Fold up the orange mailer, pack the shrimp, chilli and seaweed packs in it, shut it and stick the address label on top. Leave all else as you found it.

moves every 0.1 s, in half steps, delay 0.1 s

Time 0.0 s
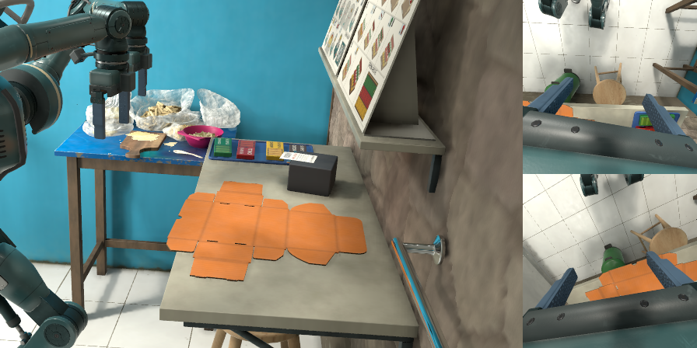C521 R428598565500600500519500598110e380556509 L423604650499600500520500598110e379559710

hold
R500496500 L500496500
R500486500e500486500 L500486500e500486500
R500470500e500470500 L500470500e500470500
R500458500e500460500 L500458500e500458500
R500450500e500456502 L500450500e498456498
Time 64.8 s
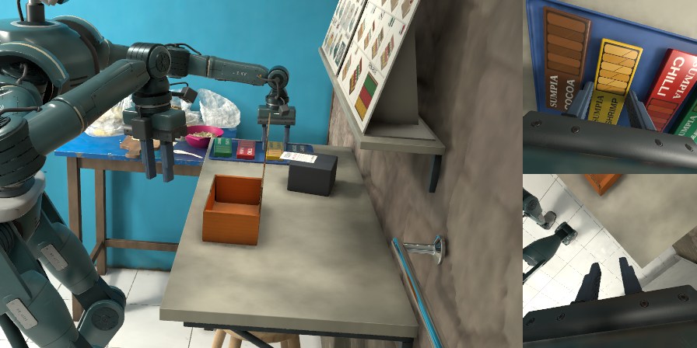C521 R460608525510599500586491450030e413578466 L519647699503600500400503502051e443587702

L496452487
L490436472
L483426455
L477426440
L471434427500502500500
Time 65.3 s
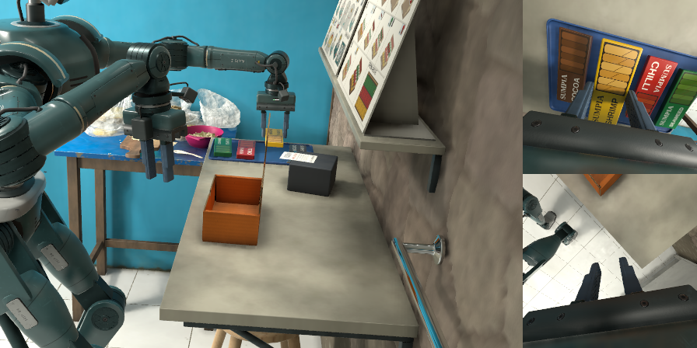C521 R459608525510599500586491450030e413578466 L517632692503600500400503502051e441580706

L468448420
L466470411500500500500
L465486403
L462496399e510494489
L460500396e513498484
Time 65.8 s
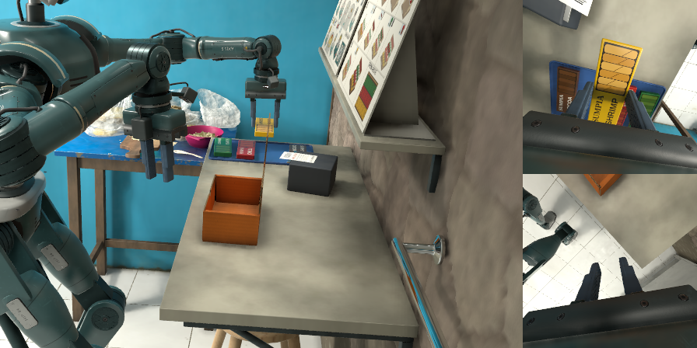C521 R459608525510599500586491450030e414578467 L508622668504600500400504502051e441578705

L460500396498500500500e515502480
L462500399
L461500401500502500500
L462500399
L466500397
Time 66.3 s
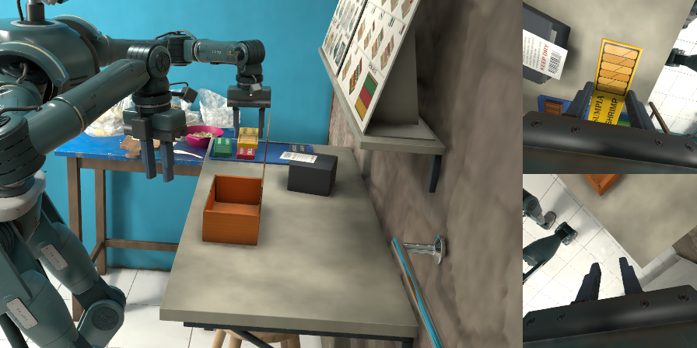C521 R460608525510599500586491450030e413578466 L497622640505600500400505503051e448578697

L470502398
L478504395
L487504393
L495504394
L497506392498502500500
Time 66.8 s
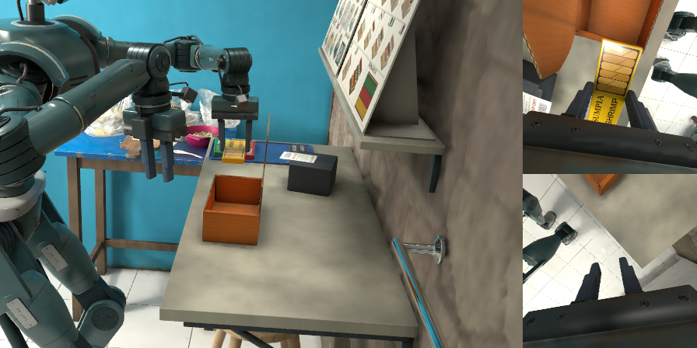C521 R459608525510599500586491450030e413578466 L491623612505600500400505503051e457578677

L499506391
L501508393
L502510397
L503512407
L505512430
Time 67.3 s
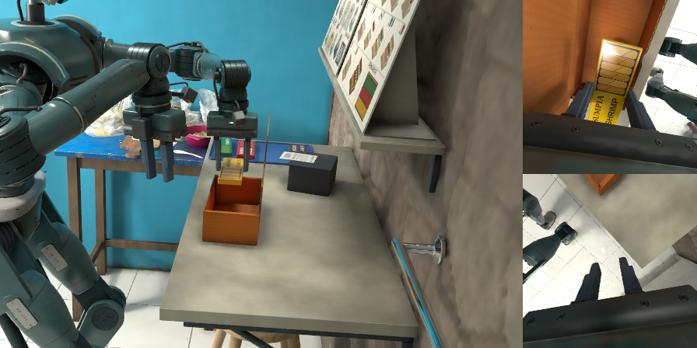C521 R459608525510599500586491450030e413578466 L491626583504600500400504504051e460578650

L505510454
L503504480
L501500494
L500500500
hold
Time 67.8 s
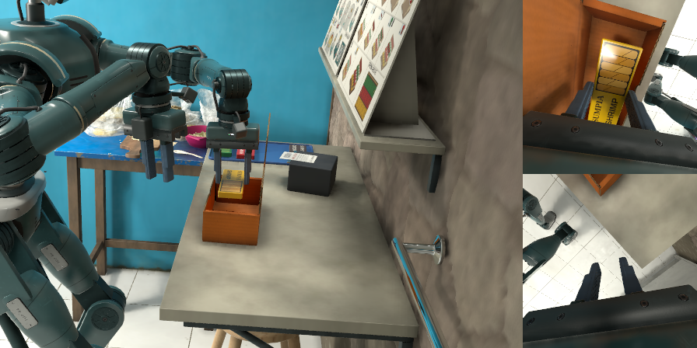C521 R459608525510599500586491450030e413578466 L492627574505600499400505504051e459578644

L500502500
L506514501
L510532502
L508554499500502500500
L506570499
L504570499
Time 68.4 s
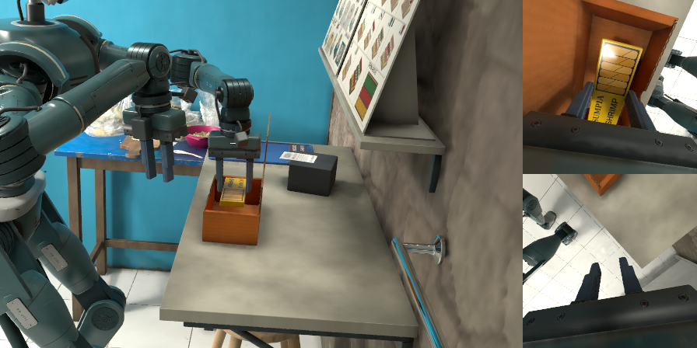C521 R459608525510599500586491450030e413578466 L493636574505600499400505505051e459583643

L502562500
L500542500
L498524500500500498509
L500508500
hold
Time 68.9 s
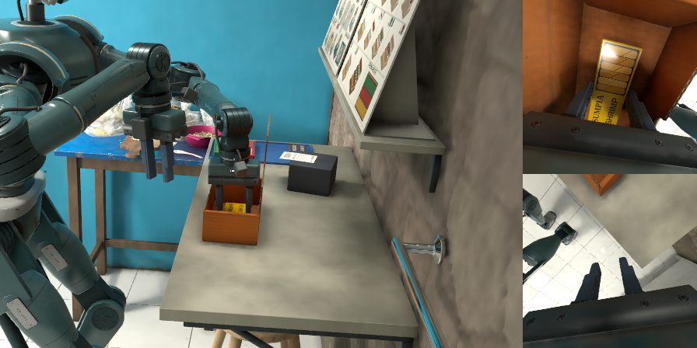C521 R459608525510599500586491450030e413578466 L494648574506600500400506505060e458588642

hold
L500500500
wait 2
L500486500
L500468502
L499444508
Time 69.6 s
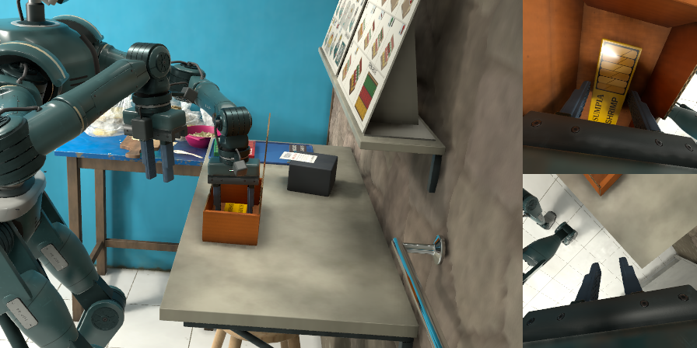C521 R459608525510599500586491450030e413578466 L494645574506600499400506505060e458587643

L497428518
L496424538
L495430558
L494446574
L494462586
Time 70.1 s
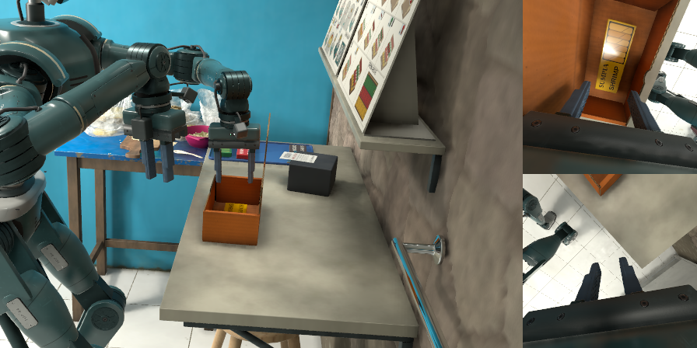C521 R459608525510599500586491450030e413578466 L492626589506600499400506505060e460578656

L495478596
L496488601
L498494601502498502500
L498496603
L498496603
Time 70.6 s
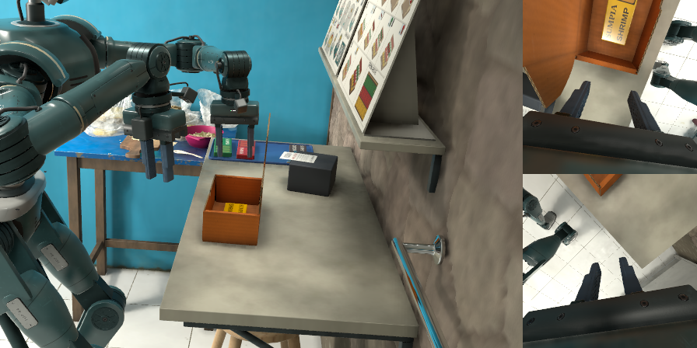C521 R459608525510599500586491450030e413578466 L491623616505600500400505504060e456577681

L502496602
L506498602
L508500601
L508500603500498502500
L510500601
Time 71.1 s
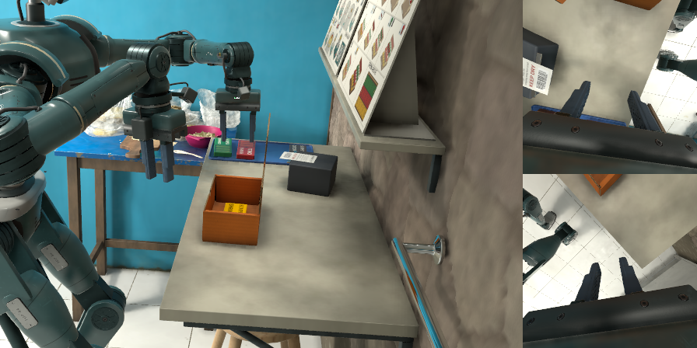C521 R459608525510599500586491450030e413578466 L493623642505600500400505503060e445577701

L512500601
L512500603
L510500603
L510502603
L510506601502498502500
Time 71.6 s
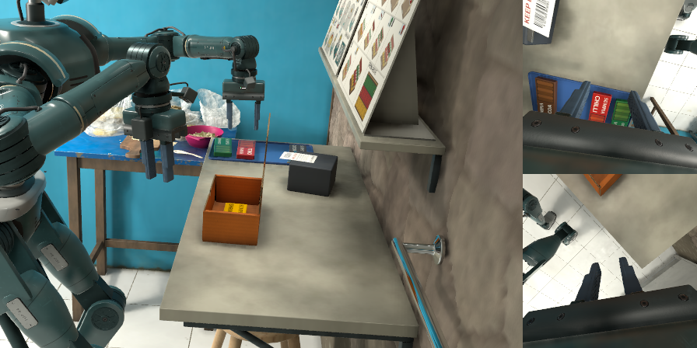C521 R459608525510599500586491450030e413578466 L495623670504600499400504503060e433578714

L510510599
L511520597
L510530591
L507542572
L506550552
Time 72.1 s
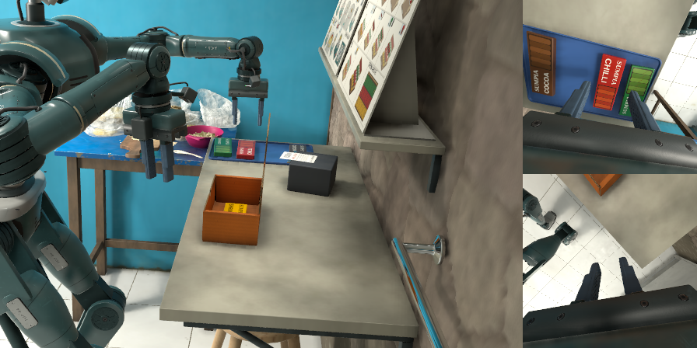C521 R459608525510599500586491450030e413578466 L498630694503600500400503502060e425580719

L504546527
L502536511
L502518502
L500506500
hold
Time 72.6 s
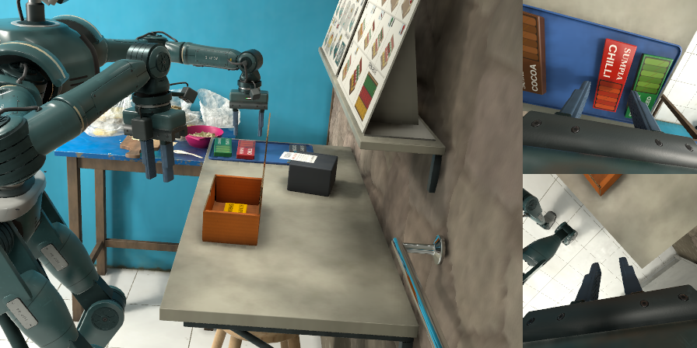C521 R459608525510599500586491450030e413578466 L498637698503600500400503502060e425582720

hold
L498512500500498500500
L498524498
L498538500
L498544500
L498538500
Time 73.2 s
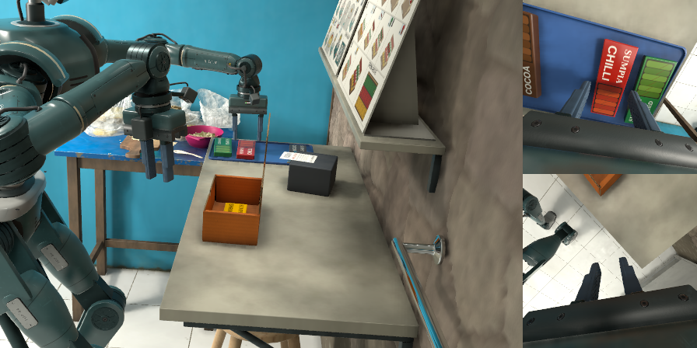C521 R459608525510599500586491450030e413578466 L498643698503600500400503501060e424585720

L500526498
L500512500
hold
L500500500
L500500500500500500497
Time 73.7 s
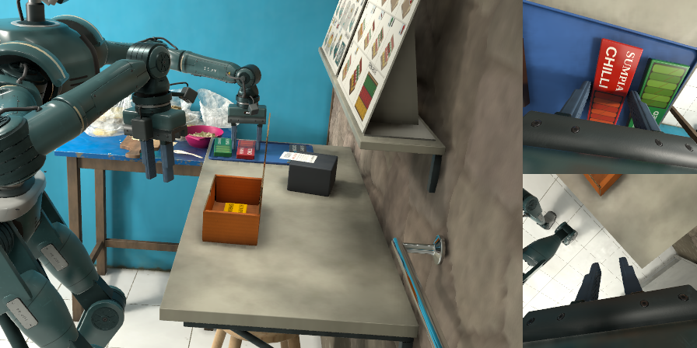C521 R459608525510599500586491450030e413578466 L498648698503600500400503501060e424586719

hold
L500500500500500500497
hold
L500500500500500500497
hold
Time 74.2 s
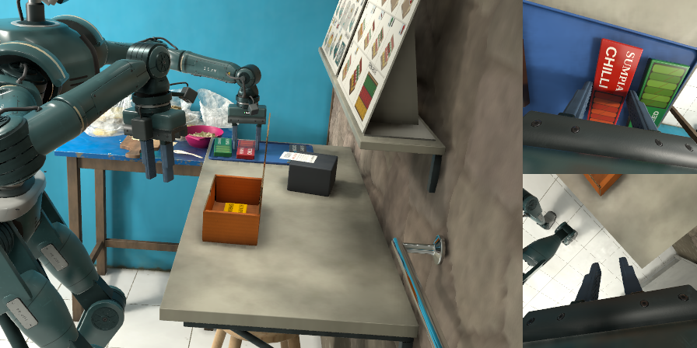C521 R459608525510599500586491450030e413578466 L498648698503600500400503501052e424586719

L500500500500500500497
hold
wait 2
L500488500
L500474498
L500454488
